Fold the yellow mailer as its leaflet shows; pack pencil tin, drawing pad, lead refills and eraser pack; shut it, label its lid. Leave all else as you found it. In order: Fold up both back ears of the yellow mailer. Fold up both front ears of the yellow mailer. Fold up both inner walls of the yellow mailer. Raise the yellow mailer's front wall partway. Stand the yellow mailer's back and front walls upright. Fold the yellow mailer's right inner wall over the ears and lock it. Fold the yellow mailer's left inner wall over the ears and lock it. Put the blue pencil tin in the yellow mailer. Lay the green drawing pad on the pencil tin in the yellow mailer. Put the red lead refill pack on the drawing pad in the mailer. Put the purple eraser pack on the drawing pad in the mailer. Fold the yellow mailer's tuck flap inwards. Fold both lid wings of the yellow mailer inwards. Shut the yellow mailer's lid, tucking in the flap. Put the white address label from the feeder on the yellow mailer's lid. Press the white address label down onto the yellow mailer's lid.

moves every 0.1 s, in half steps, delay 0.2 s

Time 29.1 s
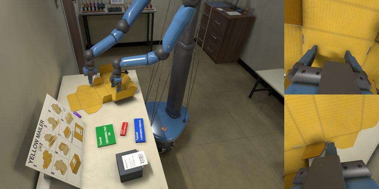C540 R403725544489599492412486455000e467632591 L452733532488599494454500589093e535652534

R497504499
hold
hold
R496504500
R493506498
R493506498
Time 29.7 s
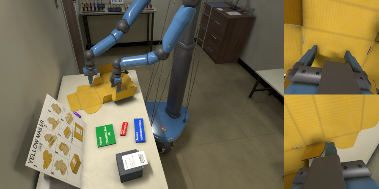C540 R403725544489599492412486455000e467632591 L452733532488599494454500589093e535652534

hold
hold
R503502503503500497500
R511502507504500494500
R514504508505500492500
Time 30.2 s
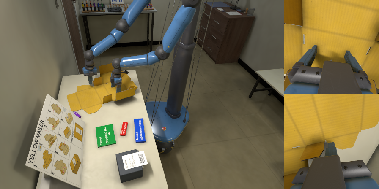C540 R403725544489599492412487455000e466631591 L452733532488599494454500589093e535652534

R514504508505500492500
R506502504
R501502502503500497500
R503494503506500493500
R508486505508500488500
